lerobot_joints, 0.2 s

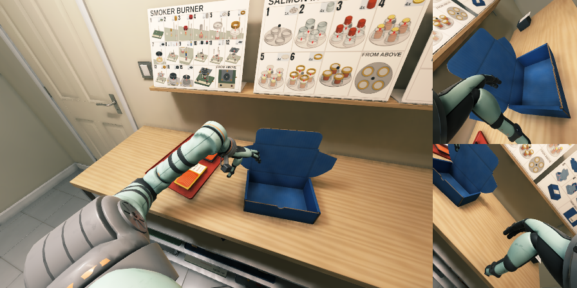R joints 45 85 -29 127 96 -70 48, 441 -247 221, 6 4 -100, 88 48 7, 70, tips 13 -2 104, 18 80 106, 4 80 105. L joints 19 47 2 130 85 -108 52, 430 270 156, 7 -3 -100, -94 34 -8, 81, tips 12 22 97, 18 -102 97, 3 -102 98. Torso joints 288. Base. Head 43 34. Camera 98 61 570, 55 57 -61, 69 -73 -6
{"right_j1.pos": 44.9, "right_j2.pos": 85.1, "right_j3.pos": -29.4, "right_j4.pos": 127.4, "right_j5.pos": 96.0, "right_j6.pos": -69.8, "right_j7.pos": 47.9, "right_grip.pos": 86, "right_thumb_x.pos": 12.8, "right_thumb_y.pos": -1.7, "right_thumb_z.pos": 104.4, "right_index_x.pos": 17.5, "right_index_y.pos": 80.4, "right_index_z.pos": 105.7, "right_middle_x.pos": 3.5, "right_middle_y.pos": 80.5, "right_middle_z.pos": 105.2, "left_j1.pos": 19.1, "left_j2.pos": 47.5, "left_j3.pos": 1.9, "left_j4.pos": 130.3, "left_j5.pos": 85.3, "left_j6.pos": -107.6, "left_j7.pos": 51.8, "left_grip.pos": 100, "left_thumb_x.pos": 12.4, "left_thumb_y.pos": 22.3, "left_thumb_z.pos": 96.9, "left_index_x.pos": 17.7, "left_index_y.pos": -101.6, "left_index_z.pos": 96.8, "left_middle_x.pos": 3.4, "left_middle_y.pos": -101.7, "left_middle_z.pos": 97.8, "t1.pos": 288.1, "forward.pos": 0.0, "left.pos": 0.0, "turn_left.pos": 0.0, "pan.pos": 43.5, "tilt.pos": 34.4}

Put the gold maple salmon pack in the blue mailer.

{"right_j1.pos": 45.0, "right_j2.pos": 84.9, "right_j3.pos": -29.6, "right_j4.pos": 127.2, "right_j5.pos": 96.0, "right_j6.pos": -70.0, "right_j7.pos": 47.8, "right_grip.pos": 86, "right_thumb_x.pos": 12.8, "right_thumb_y.pos": -1.7, "right_thumb_z.pos": 104.4, "right_index_x.pos": 17.5, "right_index_y.pos": 80.6, "right_index_z.pos": 105.6, "right_middle_x.pos": 3.6, "right_middle_y.pos": 80.7, "right_middle_z.pos": 105.3, "left_j1.pos": 13.5, "left_j2.pos": 47.7, "left_j3.pos": 6.3, "left_j4.pos": 131.7, "left_j5.pos": 82.8, "left_j6.pos": -106.9, "left_j7.pos": 53.7, "left_grip.pos": 100, "left_thumb_x.pos": 12.4, "left_thumb_y.pos": 24.4, "left_thumb_z.pos": 94.9, "left_index_x.pos": 17.7, "left_index_y.pos": -98.6, "left_index_z.pos": 98.8, "left_middle_x.pos": 3.4, "left_middle_y.pos": -98.7, "left_middle_z.pos": 99.8, "t1.pos": 287.9, "forward.pos": 0.0, "left.pos": 0.1, "turn_left.pos": 0.0, "pan.pos": 43.4, "tilt.pos": 34.3}
